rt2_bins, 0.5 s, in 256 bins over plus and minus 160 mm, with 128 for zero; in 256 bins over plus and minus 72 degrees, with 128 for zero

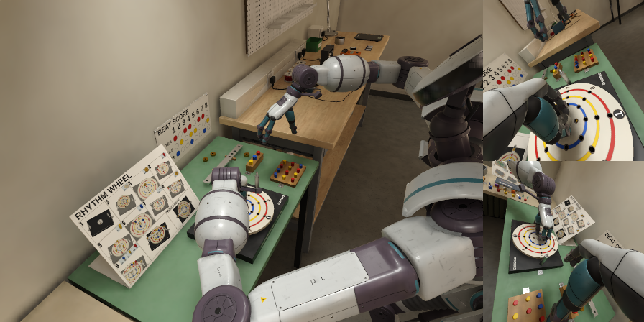R 644 -297 228, 0 0 -100, 64 77 0, 119, tips 21 -14 152, 30 130 154, 6 130 155. L 678 -1 81, 3 -2 -100, -36 93 -3, 17, tips 22 -40 153, 34 -78 154, 9 -77 154. Base. Camera 246 748 923, 39 -70 -60, -89 -46 -4

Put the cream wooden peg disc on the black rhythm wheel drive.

0 127 128 123 127 128 129 0 128 128 128 128 128 128 128 128 128 128 128 128 128 128 128 249 128 128 128 128 128 128 128 128 128 128 128 128
